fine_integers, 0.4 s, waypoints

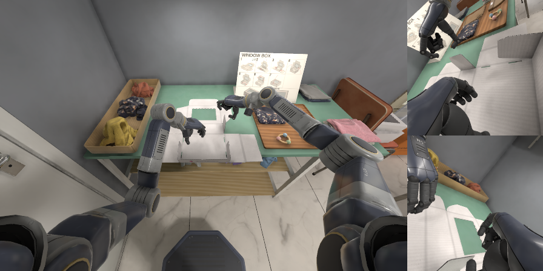R 679 -110 111, 19 27 -94, 54 77 33, 29, tips 16 16 107, 16 77 107, 6 44 74, -10 40 66, -22 39 60. L 550 41 63, 0 0 -100, -60 80 0, 65, tips 15 -7 124, 21 -87 125, 4 -87 125, -13 -87 122, -28 -90 109. Base. Head 0 49. Camera 112 -1 585, 66 0 -75, 0 -100 0
67932,-10958,11131,9036,28645,4914,2931,1575,1617,10681,1598,7733,10747,630,4362,7413,-1004,4045,6615,-2153,3944,5970,55047,4105,6275,-9894,29794,39,6514,1498,-697,12434,2106,-8717,12508,389,-8705,12492,-1261,-8749,12200,-2791,-8968,10876,0,0,0,8,8489

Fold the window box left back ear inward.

66275,-11055,12724,9284,29332,2603,2923,1567,1625,10678,1585,7777,10738,631,4335,7349,-1014,3982,6582,-2136,3869,5885,59348,9941,13173,-11197,29360,40,6545,1503,-632,12432,2104,-8754,12507,393,-8700,12497,-1273,-8706,12189,-2800,-8958,10894,-4,-2,0,5,8492
